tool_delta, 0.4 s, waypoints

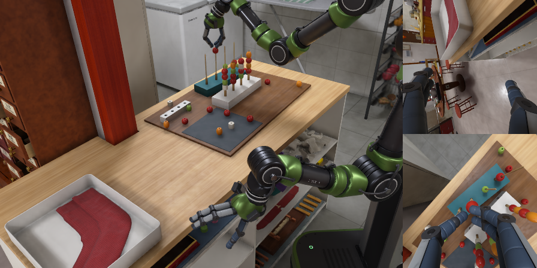R 23 626 1673, -3 99 16, 99 1 13, 4, tips 0 -12 146, 12 7 144, -12 9 146. L -13 759 659, -78 60 -20, 58 80 15, 126, tips 0 75 145, 12 -74 147, -12 -74 147. Base. Camera 861, -3 56 83, 100 6 0

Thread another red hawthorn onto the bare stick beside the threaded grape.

R502504504498500501503t500500500i500504502m500500500 L500500500500500500500 B500500500
